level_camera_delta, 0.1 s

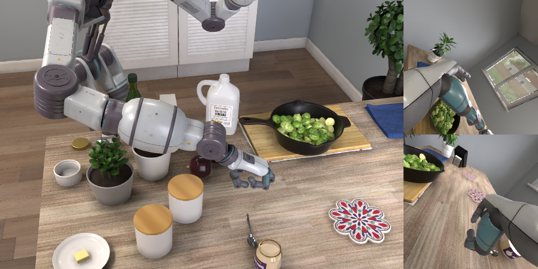R 179 973 1009, 9 99 8, 99 -8 -9, 10, tips 24 37 134, 26 80 135, 9 54 93. L 344 558 1623, -14 16 -98, -99 -7 14, 119, tips 21 13 152, 30 -130 154, 6 -130 154. Camera 1067, 1 61 80, 100 -2 0

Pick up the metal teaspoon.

R493514473491493500501t500500500i500500500m500500501 L500499500
